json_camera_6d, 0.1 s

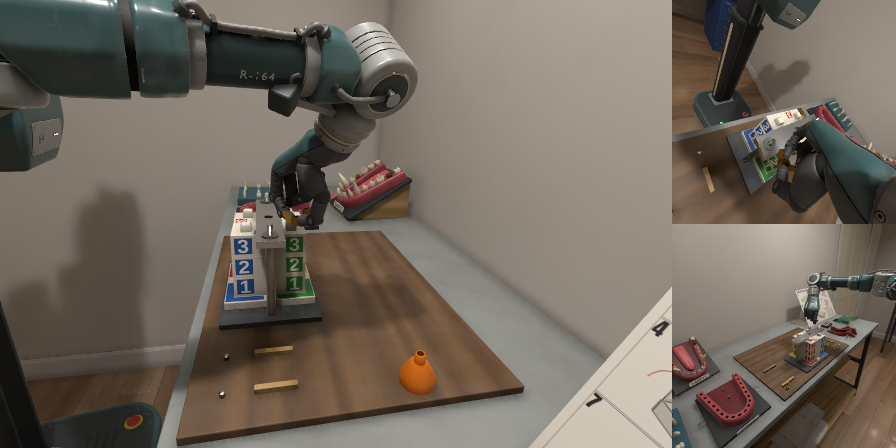R -53 2 478, -4 94 34, -71 -27 65, 4, tips 18 33 106, 19 58 108, 6 45 62, -10 42 56, -22 41 51. Camera 1151, 5 -94 -34
{"arm": {"position": [-0.053, 0.002, 0.478], "rotation": [-0.703, 0.220, -0.676, -0.710, -0.266, 0.651], "gripper": 0.004, "thumb": [0.018, 0.033, 0.106], "index": [0.019, 0.058, 0.108], "middle": [0.006, 0.045, 0.062], "ring": [-0.010, 0.042, 0.056], "little": [-0.022, 0.041, 0.051]}}

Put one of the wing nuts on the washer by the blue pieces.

{"arm": {"position": [-0.074, -0.011, 0.475], "rotation": [-0.472, 0.276, -0.838, -0.881, -0.198, 0.431], "gripper": 0.000, "thumb": [0.018, 0.040, 0.103], "index": [0.019, 0.051, 0.104], "middle": [0.007, 0.044, 0.063], "ring": [-0.011, 0.042, 0.057], "little": [-0.021, 0.041, 0.051]}}
